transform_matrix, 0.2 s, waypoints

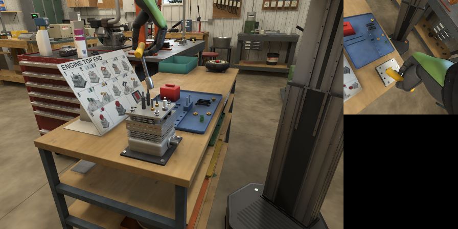R 657 -169 1160, 39 -27 -88, -80 38 -47, 15, tips 14 32 124, 21 61 125, 4 61 125, -13 61 122. Base. Camera 920 398 1240, -49 -77 -42, -84 54 -1
matrix: -0.461 -0.798 0.388 0.657 -0.885 0.380 -0.269 -0.169 0.067 -0.468 -0.881 1.160; gripper: 0.015; thumb: 0.014 0.032 0.124; index: 0.021 0.061 0.125; middle: 0.004 0.061 0.125; ring: -0.013 0.061 0.122
base: 0.000 0.000 0.000

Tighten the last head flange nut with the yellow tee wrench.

matrix: -0.461 -0.798 0.388 0.656 -0.885 0.380 -0.270 -0.169 0.068 -0.468 -0.881 1.160; gripper: 0.000; thumb: 0.012 0.044 0.120; index: 0.021 0.056 0.123; middle: 0.004 0.054 0.122; ring: -0.013 0.058 0.121
base: 0.000 0.000 0.070
